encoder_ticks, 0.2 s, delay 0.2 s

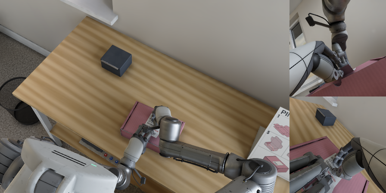R joints 61 45 -93 118 18 -54 88, 551 -18 91, -3 14 -99, 90 43 3, 13, tips 16 35 134, 25 65 136, 6 64 134, -11 65 132. L joints 18 21 -75 117 103 83 -95, 490 -18 101, 89 -4 -46, -46 -5 -89, 6, tips 17 -38 134, 25 -59 135, 5 -62 134, -12 -70 134. Torso joints 754. Base. Camera 1 -203 1323, 46 20 -87, 45 -89 3
2739,2555,995,3390,2256,1429,3051,13,16,35,134,25,65,136,6,64,134,-11,65,132,2252,2282,1193,3375,3223,2992,972,6,17,-38,134,25,-59,135,5,-62,134,-12,-70,134,754,0,0,2048

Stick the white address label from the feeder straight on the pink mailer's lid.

2732,2552,994,3382,2249,1434,3052,13,16,37,134,25,65,136,7,66,136,-11,65,132,2246,2283,1188,3383,3216,2995,967,18,15,-32,133,25,-66,135,6,-66,135,-11,-68,132,754,0,0,2048
